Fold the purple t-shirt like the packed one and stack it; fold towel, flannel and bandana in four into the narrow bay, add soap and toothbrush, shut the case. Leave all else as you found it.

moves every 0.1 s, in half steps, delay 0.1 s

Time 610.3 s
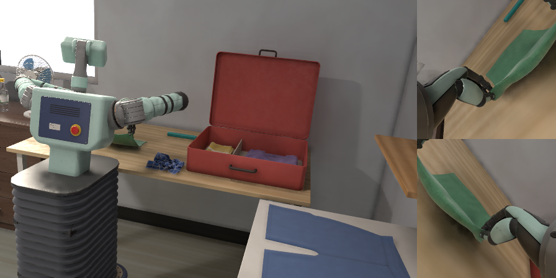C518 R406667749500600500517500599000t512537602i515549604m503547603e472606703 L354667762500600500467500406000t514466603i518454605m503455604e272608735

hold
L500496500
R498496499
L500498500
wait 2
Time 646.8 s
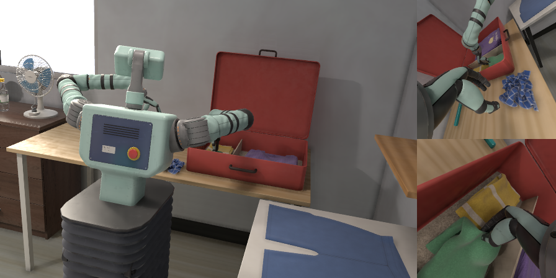C518 R520675721491594466524535591001t505535602i515545603m503551605e545608646 L440631702500600500404500473037t512486604i517436605m503436605e346593683

R502514507
R502514507
R502508504500500500500
hold
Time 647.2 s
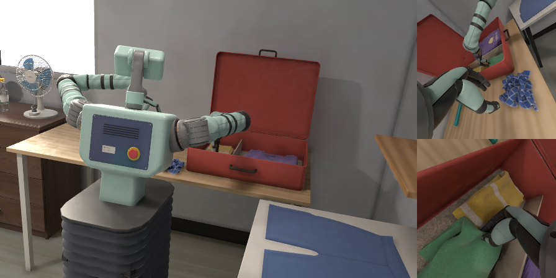C518 R520679723491593464524537590001t505535602i515545603m503551605e542611648 L440631702500600500404500473037t512486604i517436605m503436605e346593683

hold
hold
R500496503
R502496507
R502496504499500502500
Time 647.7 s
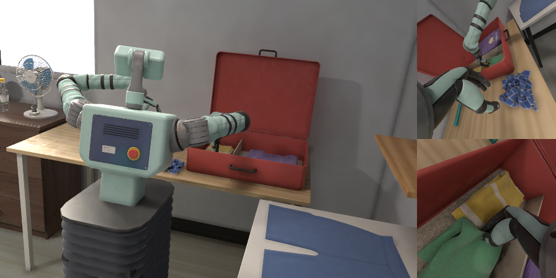C518 R521679723491593464524537590001t505535602i515545603m503551605e541611648 L440631702500600500404500473037t512486604i517436605m503436605e346593683

hold
hold
hold
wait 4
R501498498504500498500t510519492i502490496m500491497
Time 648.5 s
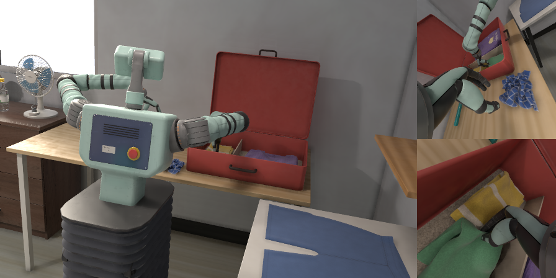C518 R521679724490593464523538590001t505535602i515545603m503551605e541612649 L440631702500600500404500473037t512486604i517436605m503436605e346593683

R503496500505500497500t510517494i502492497m500492497
R500496500506500499500t509511496i502494498m500494498
R500496500506500499500t508501500i501501500m500498499
R502496501507500498500t507492501i501507501m500502499
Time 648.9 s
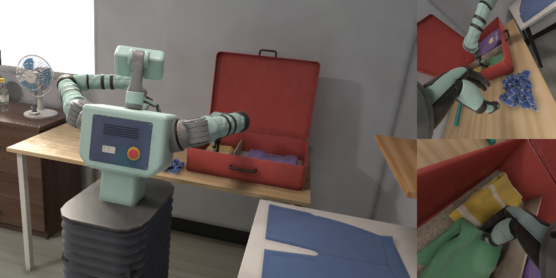C518 R521679725491594467524534591001t506534603i517546604m503551606e542611648 L440631702500600500404500473037t512486604i517436605m503436605e346593683

R500496503507500498500t507493502i501506501m500500499
R500496500507500498500t505489501i501510501m501505499
R500496500507500498500t503492501i500504500m500503500
R500496500507500498500t501492500i500506500m500506500
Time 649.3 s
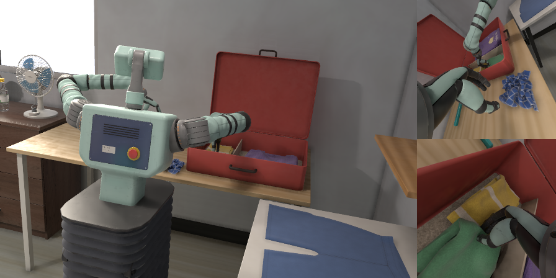C518 R521679725493596471524529592014t513526604i518553605m503552605e543611648 L440631702500600500404500473037t512486604i517436605m503436605e346593683

R502494501507500498500t499496500m500504501
R500484500507500498500t499498500
R500472500507500498500t499500500
R500464500507500498500
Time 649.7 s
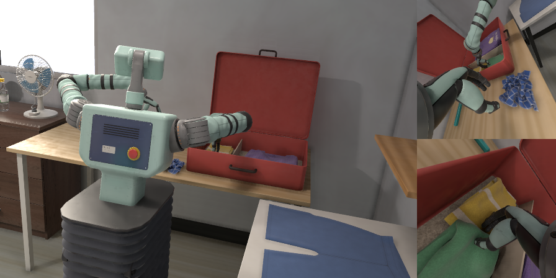C518 R522678726494597476525524594026t513519604i518559605m503558605e544610647 L440631702500600500404500473037t512486604i517436605m503436605e346593683

R500464500507500498500
R500464500507500498500e503478497
R500464497507500498500m500501500
R504458483506500499500
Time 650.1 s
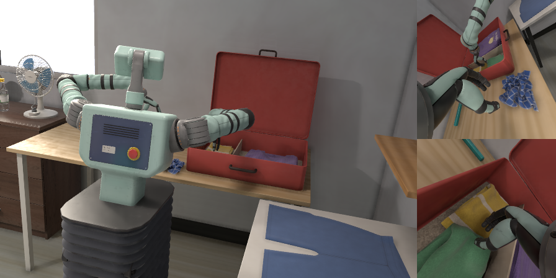C518 R522671727496598482525519595026t513520604i518559605m504558606e546606645 L440631702500600500404500473037t512486604i517436605m503436605e346593683

R508448468506500499500t500499500i500501500m500501500
R509446461506500499500
R508446460504500498500i500501500m500501500
R508446460504500498500t500499500
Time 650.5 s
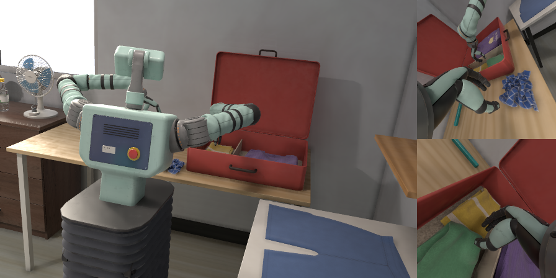C518 R523661722497599487525514596028t513519604i518559605m503559606e551599639 L440631702500600500404500473037t512486604i517436605m503436605e346593683

R508448460504500498500t500499500i500501500m500502500
R508446460503500500500m500501500
R507448457503498500500t500498500i500501500m500501500
R505456450503496500500
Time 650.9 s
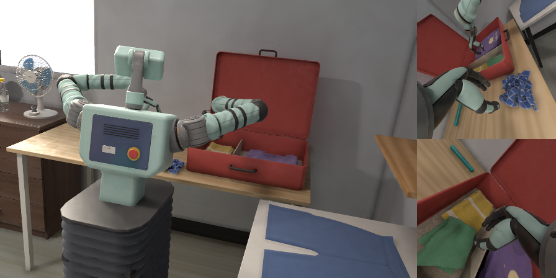C518 R525650714498600491525509596030t513518604i518560605m503561606e557593630 L440631702500600500404500473037t512486604i517436605m503436605e346593683

R503464443500494500500i500501500m500501500
R501468439497490500500
R501470439497490500500t500499500i500502500m500501500
R501470439499490502500
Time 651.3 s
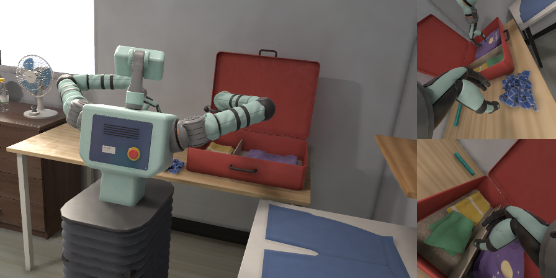C518 R526642702499600492521508598032t513517604i518561605m503562606e562589619 L440631702500600500404500473037t512486604i517436605m503436605e346593683

R500470440499490502500t500499500m500501499
R501470439497492500500t500499500
R500470443498492499500m500501500
R500480466
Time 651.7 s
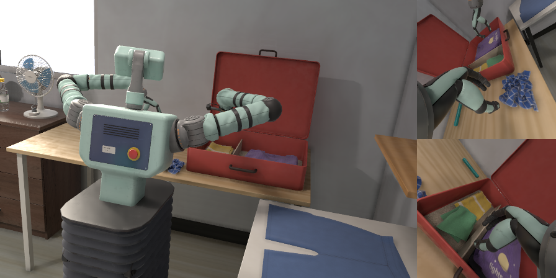C518 R527636689499600492514508599034t513516604i518563605m503563605e565586607 L440631702500600500404500473037t512486604i517436605m503436605e346593683

R500492487
hold
hold
hold
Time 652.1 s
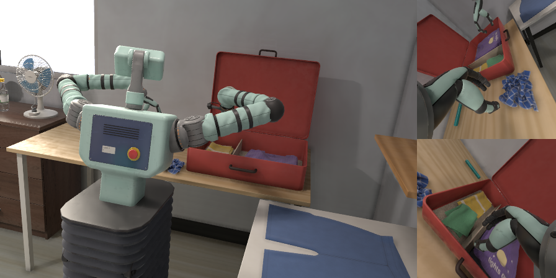C518 R527633685500600492512508599035t513516604i518563605m503563605e566585602 L440631702500600500404500473037t512486604i517436605m503436605e346593683

hold
hold
R497496497
hold
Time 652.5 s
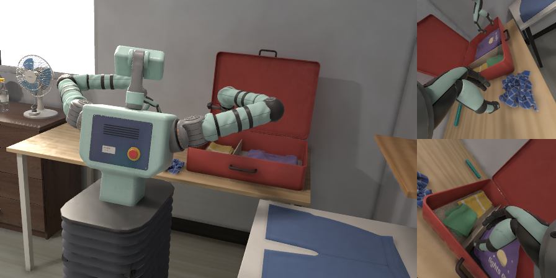C518 R527633685500600492512508599035t513516604i518563605m503563605e566585603 L440631702500600500404500473037t512486604i517436605m503436605e346593683

hold
hold
R493506505499484504500
R490514512498470506500
R490516515498466506500
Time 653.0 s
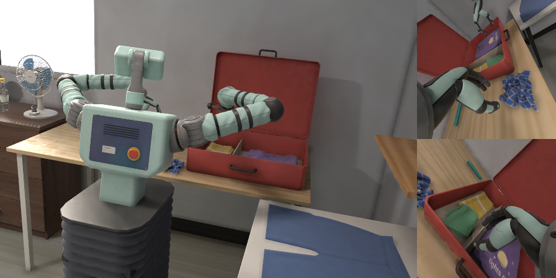C518 R526634685499600491507509599035t513516604i518563605m503563605e566585603 L440631702500600500404500473037t512486604i517436605m503436605e346593683

R490516515499466507500t500501500
R489518514499466507500t500501500m500499500
R489516514498464506500e496508523
R489516514498464506500i500499500e494508529
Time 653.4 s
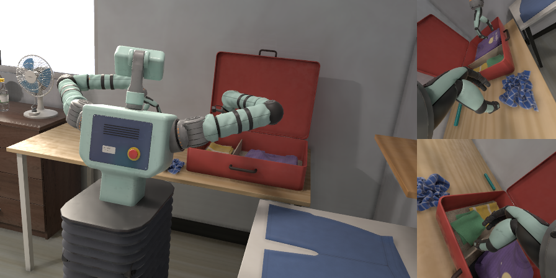C518 R524639689496599489480510597034t513516604i518563605m503563605e566589606 L440631702500600500404500473037t512486604i517436605m503436605e346593683

R489516514498466506500i499500500e497518529
R489516514499466507500i500499500
R489518514499466507500
R489518514498466506500
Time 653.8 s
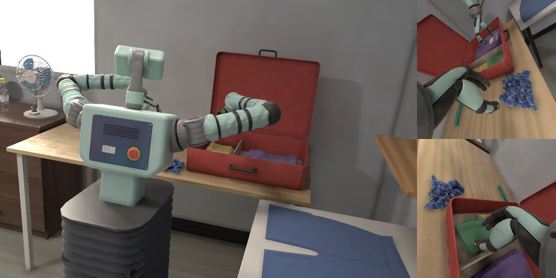C518 R521643692495599486454510588033t513517604i518563605m503562605e565592612 L440631702500600500404500473037t512486604i517436605m503436605e346593683

R489516514498466506500
R487516515498466506500m500499500
R489516514498466506500
R489516514499466507500
